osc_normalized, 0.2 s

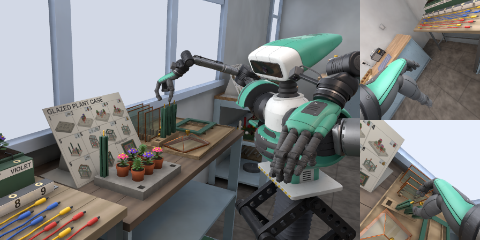R 410 -501 232, -1 0 -100, 79 -61 0, 37, tips 15 21 125, 24 72 125, 6 73 126, -10 40 66, -21 39 59. L 300 484 302, 0 1 -100, -91 -42 0, 96, tips 15 12 123, 21 -106 124, 4 -106 125, -13 -107 122, -28 -104 102. Base. Camera 648 1028 550, -20 -94 -26, -98 19 5

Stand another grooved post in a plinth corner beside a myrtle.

[0.000, -0.003, -0.012, 0.000, 0.000, 0.000, 0.24, 0.000, 0.000, 0.000, 0.000, 0.000, 0.000, 0.000, 0.000, 0.000, 0.000, 0.000, 0.000, 0.000, 0.000, 0.000, 0.000, 0.000, 0.000, 0.000, 0.000, 0.000, -1.00, 0.000, 0.000, 0.000, 0.000, 0.000, 0.000, 0.000, 0.000, 0.000, 0.000, 0.000, 0.000, 0.000, 0.000, 0.000, 0.000, 0.000, 0.000]
